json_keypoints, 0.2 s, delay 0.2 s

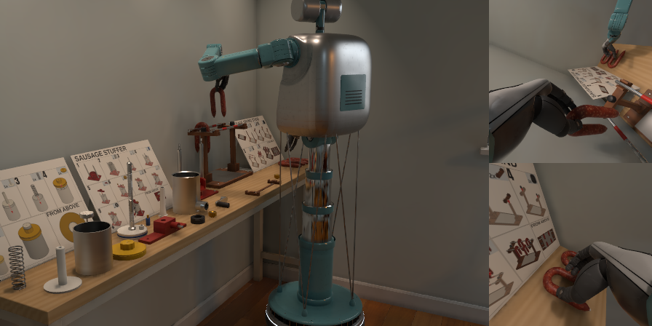R 460 -295 906, 38 17 -91, 38 -93 -2, 37, tips 15 21 124, 21 73 125, 4 73 125. L 551 127 1252, 32 5 -95, -29 96 -5, 20, tips 15 -29 124, 21 -64 125, 4 -63 126. Base. Camera -1378 1735 1376, 72 -67 -20, -68 -73 0
{"right": {"points": [414.9, -315.6, 1015.8, 449.1, -268.4, 907.0, 470.9, -321.6, 906.0], "thumb": [15.0, 20.6, 124.3], "index": [21.2, 72.7, 125.4], "middle": [4.0, 73.4, 125.0]}, "left": {"points": [512.5, 121.1, 1365.2, 545.2, 145.7, 1250.7, 556.7, 108.0, 1252.7], "thumb": [15.2, -29.2, 124.4], "index": [20.9, -64.0, 125.3], "middle": [3.6, -63.4, 125.9]}, "base": [0.0, 0.0, 0.000]}

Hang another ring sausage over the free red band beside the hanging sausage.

{"right": {"points": [422.8, -317.9, 978.2, 454.8, -274.9, 867.0, 475.3, -329.0, 867.0], "thumb": [15.1, 20.4, 124.3], "middle": [4.0, 73.5, 124.9]}, "left": {"points": [523.7, 130.1, 1341.0, 558.0, 155.3, 1228.1, 566.4, 132.1, 1228.2], "thumb": [16.4, -47.8, 118.5], "index": [20.4, -52.2, 121.7], "middle": [4.1, -55.7, 123.0]}}
